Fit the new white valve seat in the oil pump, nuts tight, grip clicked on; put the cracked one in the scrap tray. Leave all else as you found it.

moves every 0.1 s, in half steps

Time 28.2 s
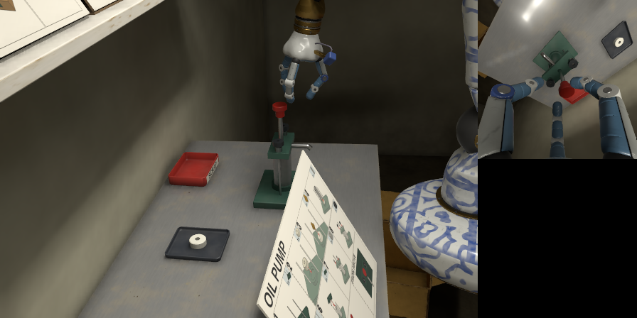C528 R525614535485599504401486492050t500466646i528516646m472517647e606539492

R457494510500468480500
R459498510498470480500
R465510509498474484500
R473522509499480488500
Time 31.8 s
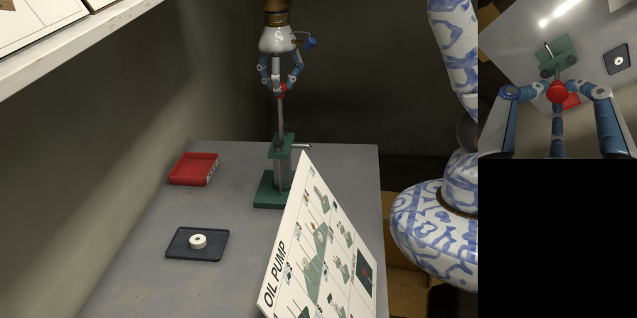C528 R517610538500600500405500469028t500478645i520511645m481511646e588545499

R500466500t500534478i459478464m540476463
R500478500i460478465m540476464
Rt500531480i462479468m538477467
R500498502t500526485i467482476m533480475
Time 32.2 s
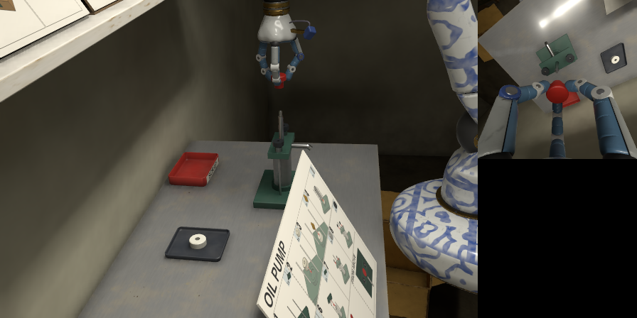C528 R517605538500600500405500469028t500478645i519511645m481511645e588545499

Rt500523488i470483480m530481479
Ri469483479m531481478
Rt500524488
hold
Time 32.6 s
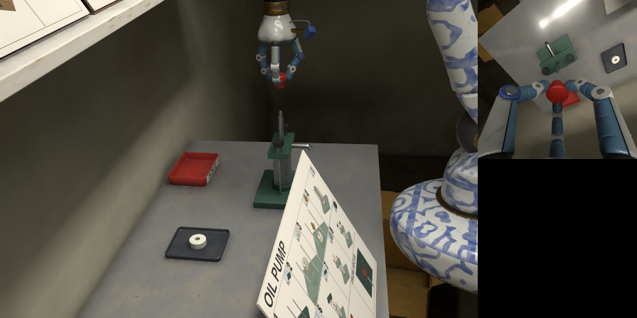C528 R517605538500600500405500469029t500478645i519511645m481511646e588545499

hold
R500500500
hold
Rt500524487i470484480m530482479
R500500500
hold
R492510501500504500500t500519491i475487486m525485485
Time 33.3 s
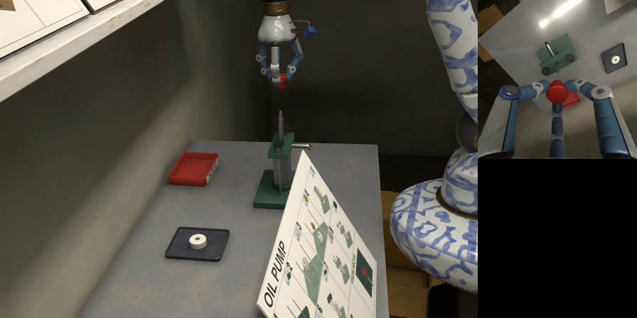C528 R517605538500600500405500469029t500477645i519511645m481511646e588545499

R478526506500516500500t500516493i479489489m521487488
R465542509500526500500t500513494i482491491m518489490
R455550512500530500500t500511495i485492492m516490492
R453554513500534500500m515491492
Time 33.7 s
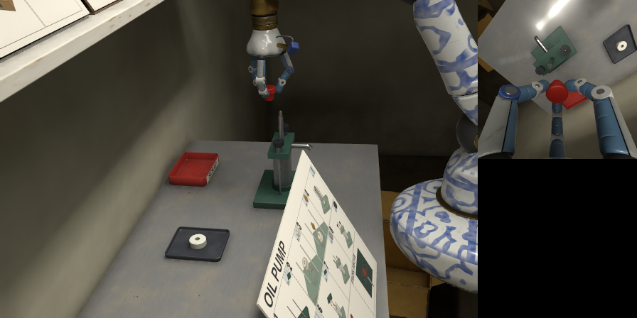C528 R509614541501600500401501487030t500477646i519511646m480511646e581548501

R453556513500534502500t500512495m516490492
R453556513500534502500t500513495i484492492m517490492
R453554513500534502500m517490491
R451556513500536502500
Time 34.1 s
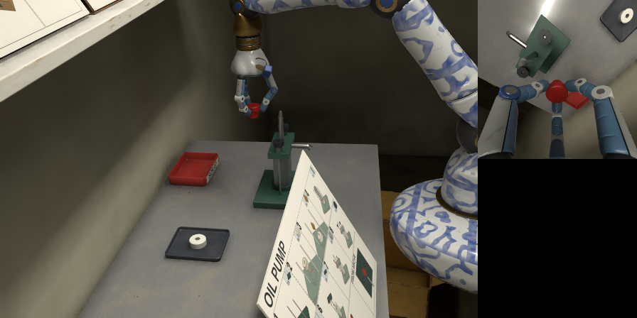C528 R499626543500600500401500513030t500477646i519511645m480511646e571555504

R451560513500536502500i485492493m516491492
R453568513500534500500
R455580512500532500500
R461590510500528502500t500512495i486492493
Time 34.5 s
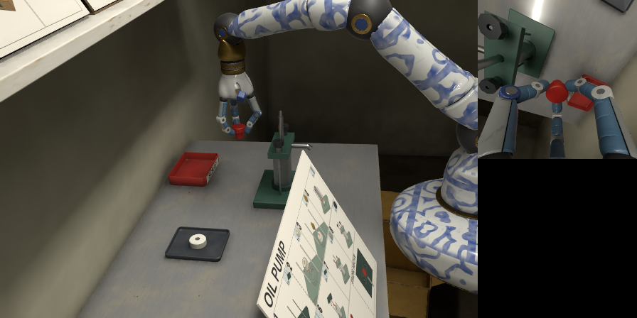C528 R489641546501600500407501537030t500477646i519511646m480511646e560565507

R471598509500522502500e462544502
R480602506500514502500
R490604503
R496600500500502502500
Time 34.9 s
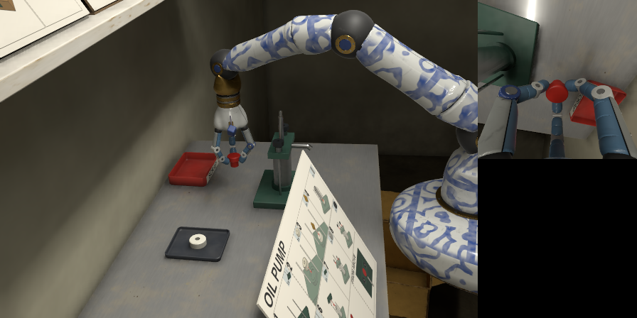C528 R486663547501600500411501545030t500477646i520511646m480511646e553574508

R500594500
R500578500
R502552500
R502526500
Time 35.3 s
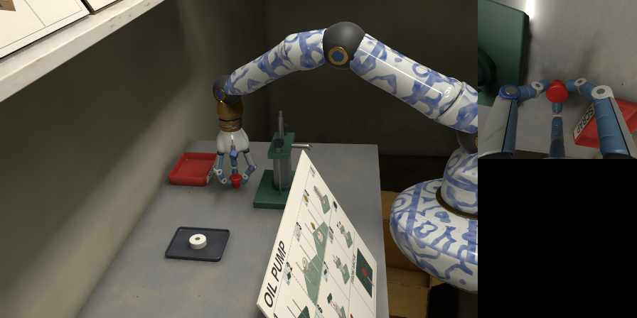C528 R486677547500600500411501545030t500477646i520511646m480511646e549580509

R500512500t500509496i489494495m513493494
R500506500t500505498i494497497m507496497
Rt500501500i499500500m501500500
Rt500499500i501500500m499500500
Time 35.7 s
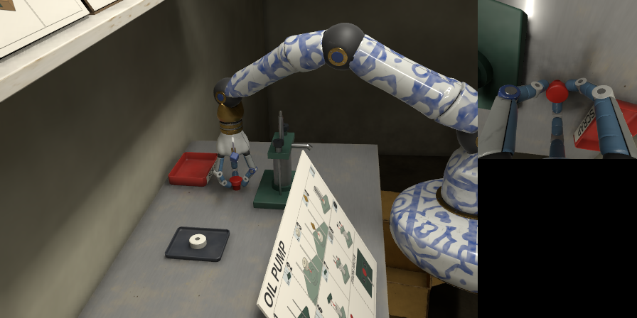C528 R486678547500600500411500545032t500476646i521512646m480512646e549580509

R500502500t500498500i501501500m499501500
Rt500498500i501501500m498501500
Rt500498500i502501500m498501500
Rt500492500i507504500m492505500
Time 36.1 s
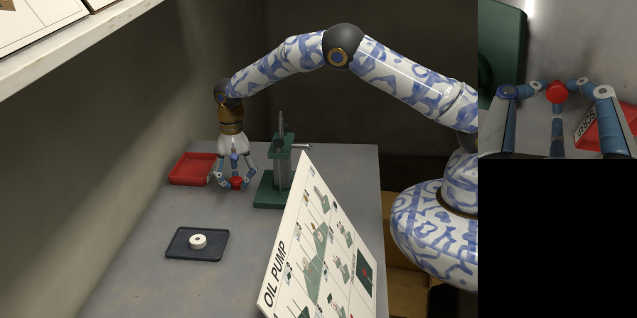C528 R486679547500600500411500545037t500473646i523513646m477513646e549581509

Ri507504500
hold
R500496500
R500476500
